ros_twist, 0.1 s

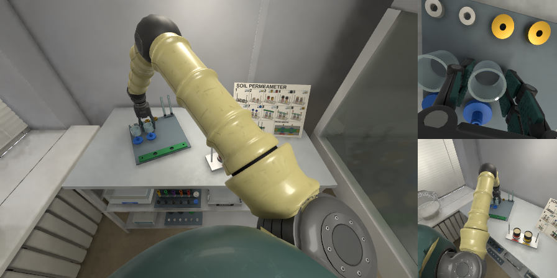R 938 -242 48, 1 0 -100, -31 -95 0, 50. Head -39 45. Camera 113 -51 706, 55 -44 -71, -63 -78 0

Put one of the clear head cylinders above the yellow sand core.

twist: {linear: {x: 0.001, y: -0.001, z: 0.041}, angular: {x: 0.00, y: 0.00, z: 0.00}}
gripper: {position: 0.040}
head: {pan: 0.00, tilt: 0.00}
